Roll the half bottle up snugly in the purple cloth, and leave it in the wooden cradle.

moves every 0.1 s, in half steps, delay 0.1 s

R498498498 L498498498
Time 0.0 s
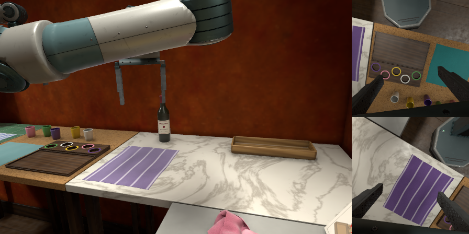C515 R472538447500600500400500494128e517480375 L352523487500600500400500494128e269457467

B500496495
B500486483
B499472467
R509502496 B498459452
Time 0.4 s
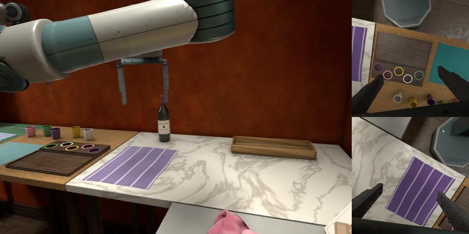C515 R477537444501600500400501497128e519480373 L358523487501600500400500497128e274457469

B497450440
B497444432
B496442430
B497445434
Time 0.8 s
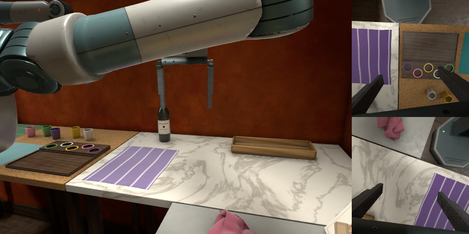C515 R513538420500600500401500515128e538480345 L403523483500600500401500514128e311457479

B497452442
L489498498 B498462453
B499475468
B500489485
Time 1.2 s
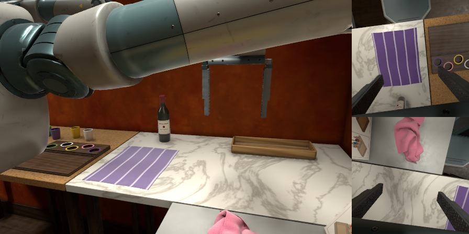C515 R539538394499600500405499530128e554480314 L441523473499600500404499529128e352457484

hold
hold
hold
hold
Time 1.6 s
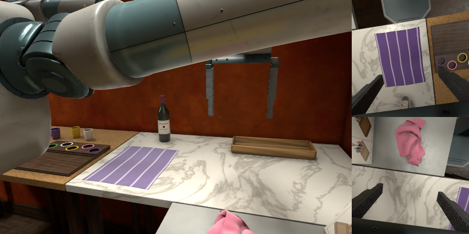C515 R539537392500600500405500531128e556481309 L442523473500600500405500531128e358457484

hold
hold
hold
hold
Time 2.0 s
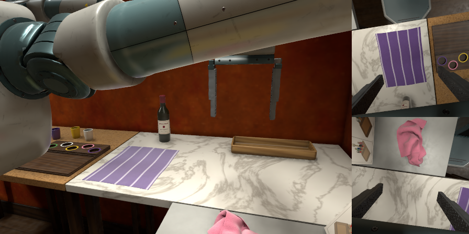C515 R541538391500600500405500531128e556480309 L443523472499600500405499531128e359457484

hold
hold
hold
hold
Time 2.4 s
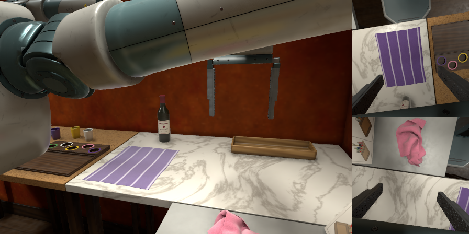C515 R540538392500600500405500531128e556480309 L443523472500600500405500531128e358457484

R494498501
R487502509503500504500
R477506517506500509500
R465510529509502516500
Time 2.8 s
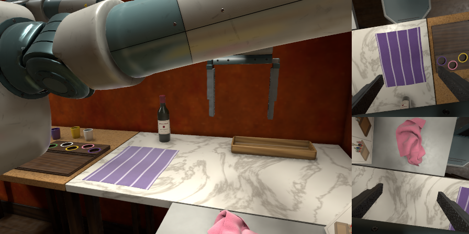C515 R540538393499600500405499531128e556481309 L443523472500600500405500531128e358457484

R451512542513502524500
R438514555516504529500
R422514569520504537500
R408512582523506542500
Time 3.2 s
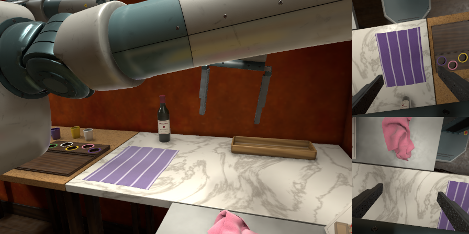C515 R533540399487599507406486532128e557483311 L443523472500600500405500531128e358457484

R396504592524508550500
R386494603526512556500
R379482610527516564500
R375470619526520568500
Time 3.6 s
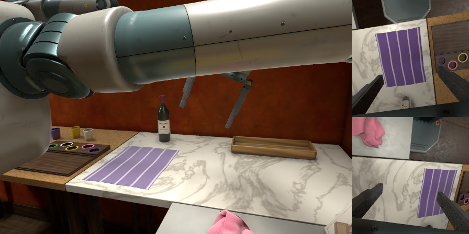C515 R518541413463591519415459532128e560490317 L443523472500600500405500531128e358457484

R374454625525524574500
R378440631522526579500e517566564
R387428637519530584500e515564566
R398416643515534587500e511562575
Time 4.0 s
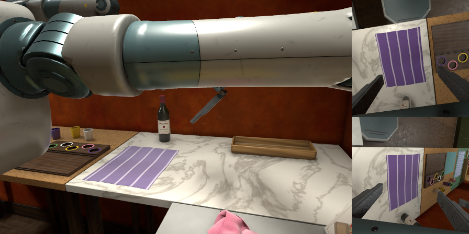C515 R499535432435568535441427534128e562499325 L443523472500600500405500531128e359457484

R414410648512538587500e508560582
R430408651506542589500e505562585
R450412655500544590500e502562589
R467422658492546589500e498562592
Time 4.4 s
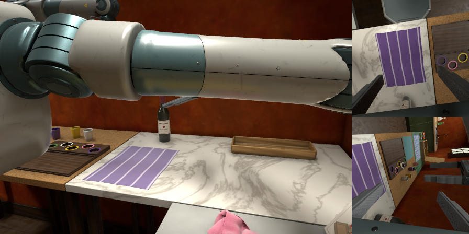C515 R486522454421532552487408537128e564508337 L443523472500600500405500531128e359457484

R485438660485548587500e494558599
R498458660478550584500e490556600
R510482659472550581500e486554601
R515506654466552576500
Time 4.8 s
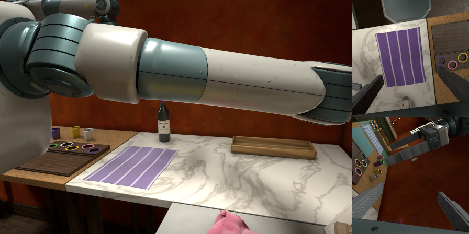C515 R483513478428502569537417541128e564517351 L443523472500600500405500531128e359457484

R520532649461550571500
R518556639458550566500
R516580627455548560500e471540600
R513598614451548553500e469534598
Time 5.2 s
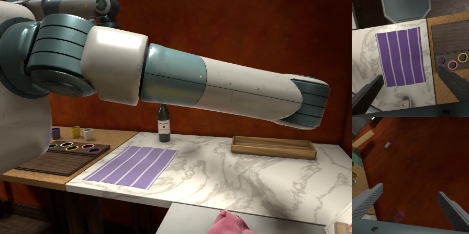C515 R486518501448494585574446541128e561523366 L443523472500600500405500531128e359456484

R508614598448546545500e468526594
R502624581446544537500
R497630566447540531500
R491630549450538526500
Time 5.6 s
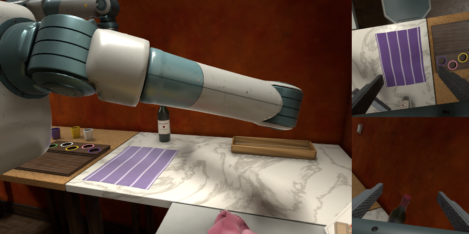C515 R488534516469507595592477532128e556528380 L443523472500600500405500531128e359456484

R489626535453534520500
R488620521454532515500
R486608511458528513500
R486598501463526508500e471502557
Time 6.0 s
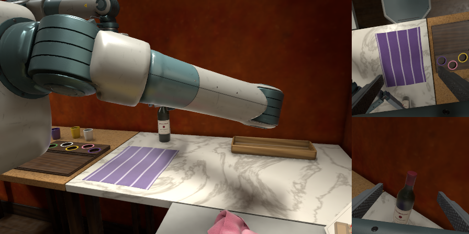C515 R487553522484528595598494518128e551531391 L443523472500600500405500531128e359456484

R487586496466522505500
R488570492472518504500
R490558492476514503500
R490544492482510502500
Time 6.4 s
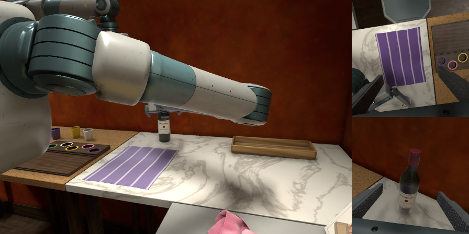C515 R485567522494544590600499507128e547531399 L443523472500600500405500531128e359456484

R493530493488508500500
hold
R495506497496502499500
hold
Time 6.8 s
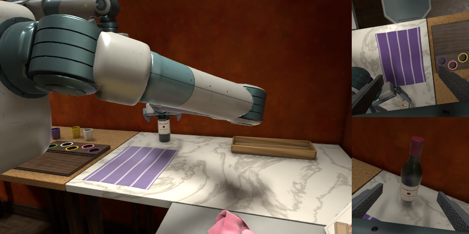C515 R484572521497549587600500503128e545532402 L443523472500600500405500531128e359456484

hold
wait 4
R497494496
hold
hold
